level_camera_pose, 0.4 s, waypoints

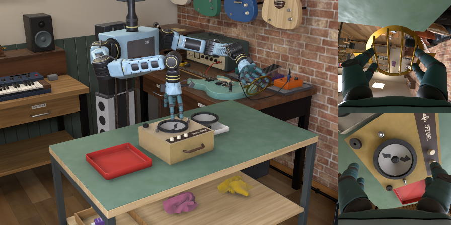R 9 611 1615, 0 100 -1, 20 0 -98, 112, tips 18 -78 124, 19 78 124, -19 78 124, -19 -78 124. L 400 554 1826, 39 56 -74, 84 12 53, 79, tips 19 48 131, 19 -47 131, -19 -47 131, -19 48 131. Base. Camera 770, 0 36 93, 100 1 0
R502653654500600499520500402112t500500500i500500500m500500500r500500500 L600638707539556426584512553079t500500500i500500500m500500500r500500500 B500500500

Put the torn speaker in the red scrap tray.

R502669653500600500520500402112 L600639706539556426584512553065t500491500i500515500m500515500r500485500
